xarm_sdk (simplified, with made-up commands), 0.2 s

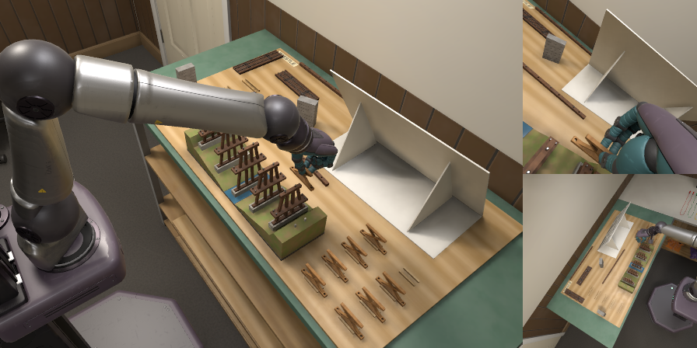R 550 -174 188, -3 3 -100, 100 7 -3, 1, tips 15 38 124, 21 55 124, 4 54 123, -10 40 66, -21 39 59. Base. Camera 115 -631 861, 38 55 -74, 82 -58 0
arm.set_servo_cartesian([549.6, -174.3, 188.0, -178.2, -2.1, 94.0])
arm.set_gripper_position(11)
arm.move_thumb(14.6, 38.3, 124.2)
arm.move_index(20.6, 55.2, 124.1)
arm.move_middle(3.9, 53.8, 123.3)
arm.move_ring(-9.7, 40.0, 65.6)
arm.move_little(-21.5, 39.2, 59.3)
base.move(0.0, 0.0, 0.0)

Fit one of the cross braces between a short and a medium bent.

arm.set_servo_cartesian([541.9, -152.6, 169.4, -178.0, -2.3, 94.0])
arm.set_gripper_position(0)
arm.move_thumb(14.7, 51.5, 119.5)
arm.move_index(20.3, 49.2, 121.7)
arm.move_middle(4.4, 48.1, 120.4)
arm.move_ring(-9.7, 40.0, 65.7)
arm.move_little(-21.3, 39.2, 59.4)
